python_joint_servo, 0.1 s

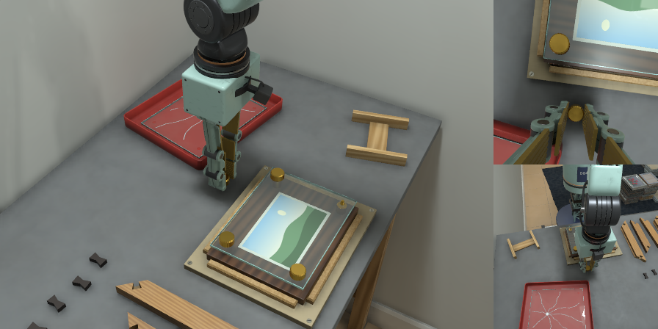R joints 12 53 89 0 37 -12, 881 -187 42, 0 0 -100, 0 100 0, 25. Torso joints 168. Camera 456 507 808, 35 -65 -68, -87 -49 2
arm.servo_j([0.216, 0.934, 1.554, -0.002, 0.652, -0.215])
arm.gripper.move(0.025)
torso.move(0.168)

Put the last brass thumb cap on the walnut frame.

arm.servo_j([0.219, 0.898, 1.569, -0.003, 0.678, -0.538])
arm.gripper.move(0.000)
